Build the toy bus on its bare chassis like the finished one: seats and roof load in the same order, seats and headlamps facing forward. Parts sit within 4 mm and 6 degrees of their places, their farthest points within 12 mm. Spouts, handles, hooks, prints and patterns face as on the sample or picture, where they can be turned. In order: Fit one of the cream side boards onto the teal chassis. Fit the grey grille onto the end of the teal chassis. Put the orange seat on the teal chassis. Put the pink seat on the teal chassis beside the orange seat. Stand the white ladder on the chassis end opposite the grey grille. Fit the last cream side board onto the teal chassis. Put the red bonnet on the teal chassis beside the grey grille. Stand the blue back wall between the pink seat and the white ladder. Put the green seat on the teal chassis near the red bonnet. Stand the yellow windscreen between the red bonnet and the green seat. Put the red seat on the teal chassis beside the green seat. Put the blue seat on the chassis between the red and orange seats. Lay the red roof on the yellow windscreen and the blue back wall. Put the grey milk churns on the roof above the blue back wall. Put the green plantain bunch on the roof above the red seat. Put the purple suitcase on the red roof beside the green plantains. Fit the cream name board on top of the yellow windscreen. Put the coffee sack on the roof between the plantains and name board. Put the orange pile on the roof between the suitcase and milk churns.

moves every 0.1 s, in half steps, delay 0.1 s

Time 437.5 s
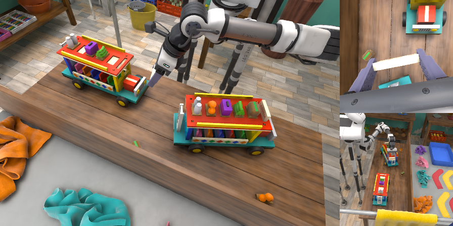C556 R490616367456589508518500598071e608574359

R419510581500516500500e398504448
R421508581500516502500e392502456
R421510579500516502500e389494468
R423510577500516502500e385508469
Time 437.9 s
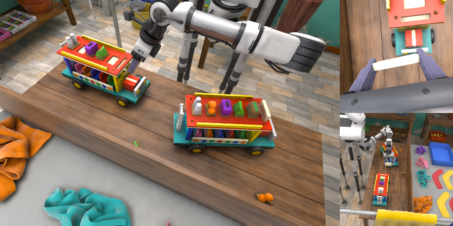C556 R473618383457589513529500596071e586574348

R427512573500514500500e389512476
R440518560500510500500e408504488
R454526544500508500500
R473526525500506502500
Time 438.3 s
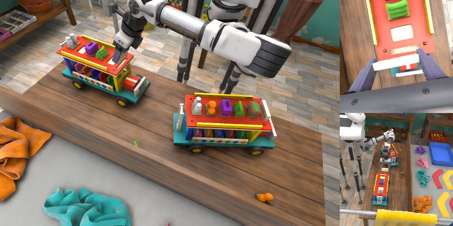C556 R459621398459590516538500593071e564574343

R487522514
R496512504
hold
hold
